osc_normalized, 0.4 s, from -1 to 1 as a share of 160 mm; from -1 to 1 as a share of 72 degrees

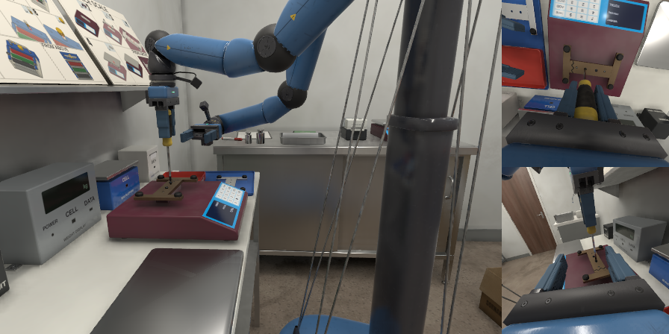R 473 -252 211, 40 91 -6, 91 -40 0, 70. L 546 -134 246, 0 0 -100, 28 96 0, 31. Base. Camera 463 740 363, -16 -96 -25, -99 17 -1

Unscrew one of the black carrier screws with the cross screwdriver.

[0.000, 0.000, 0.000, 0.000, 0.000, 0.000, -0.49, 0.008, 0.009, 0.001, 0.003, -0.003, -0.717, 1.00, 0.000, 0.000, 0.000]
